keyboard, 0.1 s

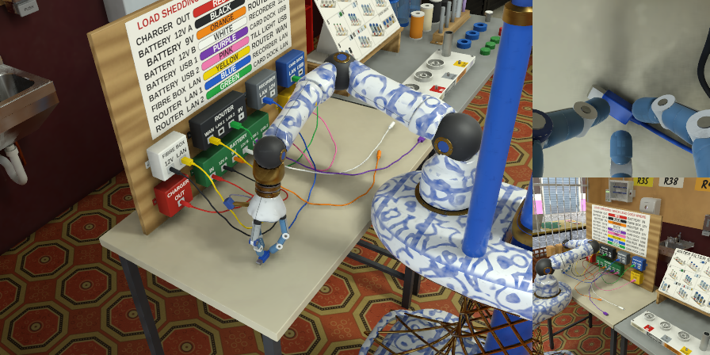R -76 945 982, -12 97 -21, 53 24 82, 21, tips 0 -19 147, 16 9 146, -16 9 146. Base. Camera 975, -5 60 80, 100 8 0

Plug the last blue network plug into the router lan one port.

> d1 f1
